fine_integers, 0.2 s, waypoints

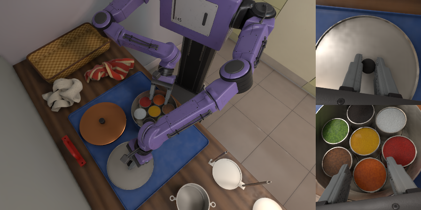R 447 40 64, 60 14 -78, 23 -97 0, 62. L 747 94 29, 50 -22 -84, -41 -91 0, 23. Base. Camera 788 258 774, -39 -26 -88, -55 84 0
44667,3978,6388,-28780,-3326,-10016,6250,74715,9431,2865,28406,-6114,8383,2350,0,0,0

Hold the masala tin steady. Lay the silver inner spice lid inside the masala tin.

45028,3690,7627,-28810,-3400,-9931,7358,74721,9446,2864,28406,-6100,8373,1280,-9,0,4
